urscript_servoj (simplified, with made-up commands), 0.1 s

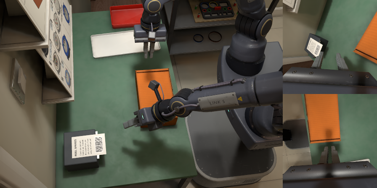R joints -32 29 -28 92 8 60 -87, 486 -123 147, 4 24 -97, 100 -2 3, 9. L joints -19 26 -13 107 -54 12 -22, 578 153 134, 66 -11 -75, -74 -31 -60, 39. Torso joints 424. Base. Camera 620 555 1035, -8 -49 -87, -99 12 3
right: servoj([-0.5510, 0.5059, -0.4927, 1.6138, 0.1352, 1.0529, -1.5164])
right: rq_move(234)
left: servoj([-0.3341, 0.4540, -0.2190, 1.8745, -0.9391, 0.2140, -0.3861])
left: rq_move(165)
set_torso([0.424])
set_base([0.000, 0.000, 0.0000])

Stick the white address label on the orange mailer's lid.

right: rq_move(233)
left: servoj([-0.5211, 0.5009, -0.4714, 1.9043, -1.0672, 0.0756, -0.2270])
set_base([0.000, 0.000, -0.0002])
